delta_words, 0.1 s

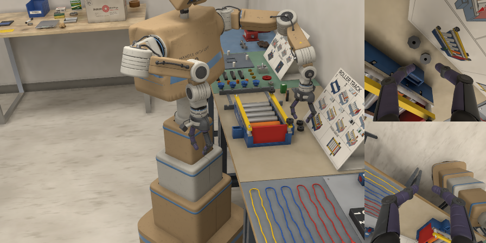R 23 810 1187, 0 100 0, -63 0 77, 27, tips 0 -22 146, 0 21 147. L 505 926 1573, -1 100 0, 75 1 -66, 42, tips 0 30 146, 0 -29 147. Base. Camera 995, -3 50 86, 100 5 0

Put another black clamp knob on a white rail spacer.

R right 0 open 1t500500500 L down 31 near 1 tipaway 0 close 1t500500500i500500500 B500500500
